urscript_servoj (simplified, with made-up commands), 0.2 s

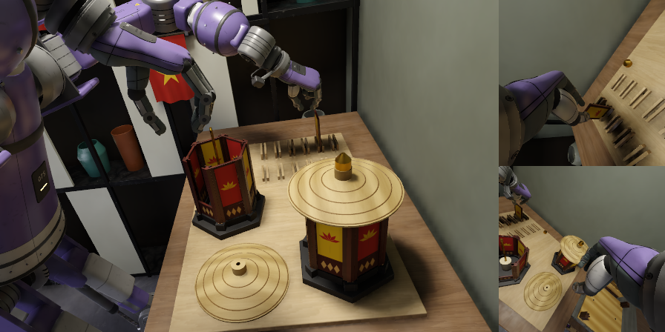R joints 143 59 -85 135 -91 86 -112, 388 -139 374, 0 0 -100, 98 18 0, 34, tips 15 22 124, 21 72 125, 4 71 125, -12 72 122. L joints 128 50 -122 93 55 -53 46, 614 306 169, 6 37 -93, -99 15 0, 7, tips 15 -31 124, 15 -63 126, 7 -44 74, -10 -40 66. Torso joints 459. Base. Camera 513 -567 564, -8 84 -54, 99 0 -15
right: servoj([2.5020, 1.0240, -1.4808, 2.3534, -1.5816, 1.5086, -1.9584])
right: rq_move(164)
right: set_thumb([0.015, 0.022, 0.124])
right: set_index([0.021, 0.072, 0.125])
right: set_middle([0.004, 0.071, 0.125])
right: set_ring([-0.012, 0.072, 0.122])
left: servoj([2.2358, 0.8655, -2.1217, 1.6307, 0.9534, -0.9328, 0.7983])
left: rq_move(237)
left: set_thumb([0.015, -0.031, 0.124])
left: set_index([0.015, -0.063, 0.126])
left: set_middle([0.007, -0.044, 0.074])
left: set_ring([-0.010, -0.040, 0.066])
set_torso([0.459])
set_base([0.000, 0.000, 0.0000])

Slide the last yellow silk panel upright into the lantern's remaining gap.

right: servoj([2.5020, 1.0248, -1.4806, 2.3535, -1.5808, 1.5084, -1.9589])
right: rq_move(163)
right: set_middle([0.004, 0.072, 0.125])
left: servoj([2.1635, 0.8078, -2.1100, 1.4466, 0.9852, -0.9101, 0.7941])
left: set_thumb([0.015, -0.032, 0.124])
left: set_index([0.015, -0.062, 0.126])
left: set_middle([0.007, -0.043, 0.073])
set_base([0.000, 0.000, -0.0001])
